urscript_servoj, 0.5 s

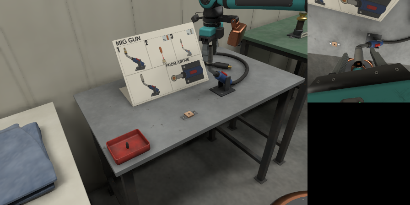R joints -8 3 92 0 85 166, 680 91 204, 0 0 -100, 38 -93 0, 65. Camera 33 687 577, 74 -37 -57, -49 -87 -8
servoj([-0.1457, 0.0460, 1.6100, -0.0002, 1.4836, 2.9012])
rq_move(103)

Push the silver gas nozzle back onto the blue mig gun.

servoj([-0.1455, 0.0479, 1.4680, -0.0002, 1.6239, 2.9009])
rq_move(102)
